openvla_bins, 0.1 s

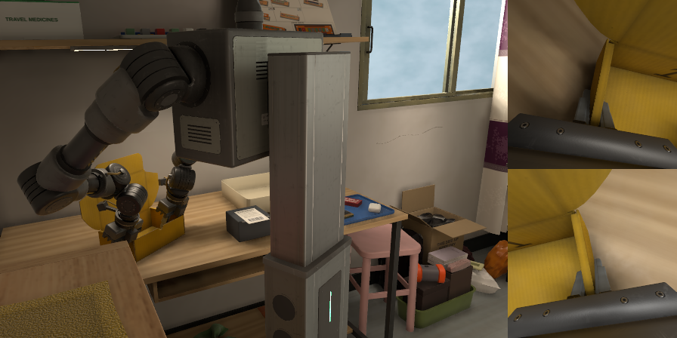R -314 200 1456, -37 81 46, 50 -25 83, 9. L -425 255 1268, -37 81 46, 50 -25 83, 10. Base. Camera 593, -3 -96 -27

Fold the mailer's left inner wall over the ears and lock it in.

128 128 128 128 128 128 16 128 128 128 128 128 128 19 128 128 128
